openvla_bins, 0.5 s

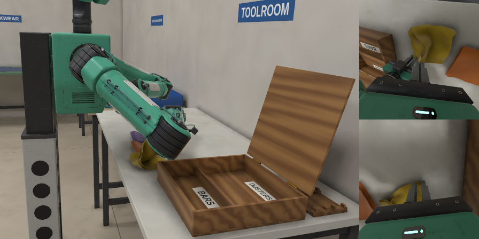R -37 180 1396, -4 96 28, 28 28 -92, 12. L -117 71 1408, 32 95 -1, -23 8 97, 2. Base. Camera 1378, 4 -97 -24

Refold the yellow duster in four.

127 127 132 128 128 128 12 128 128 128 128 128 128 0 128 128 128
